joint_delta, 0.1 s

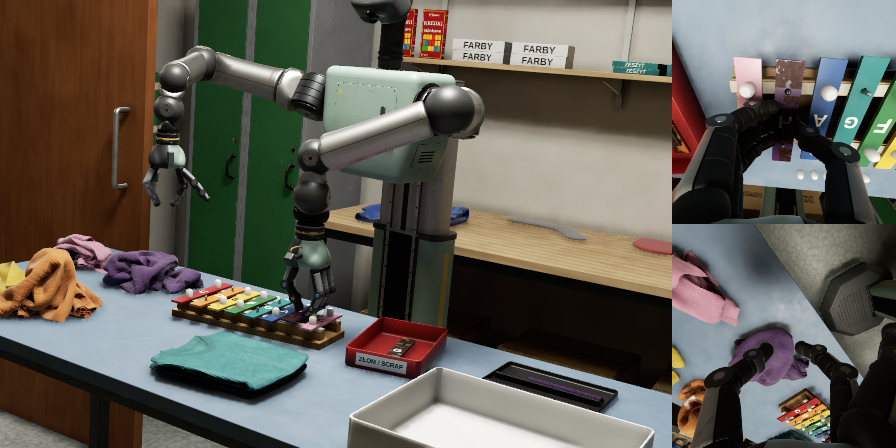R joints 119 68 -121 115 -82 8 -19, 449 -382 985, 0 0 -100, -90 43 0, 24, tips 0 -22 145, 23 102 129, 0 20 147, -23 102 129. L joints 98 36 -118 100 -66 2 -103, 520 208 867, -1 0 -100, 25 -97 0, 11, tips 0 14 142, 23 -15 145, 0 -15 145, -23 -15 145. Torso joints 755. Base. Camera 1764 1395 1380, -73 -66 -19, -68 73 8

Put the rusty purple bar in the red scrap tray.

R500501500500500499500501t500499500i500500500m500501501r500500500 L518506509511483513505489t500478488i500512495m500512495r500512495 B500500500
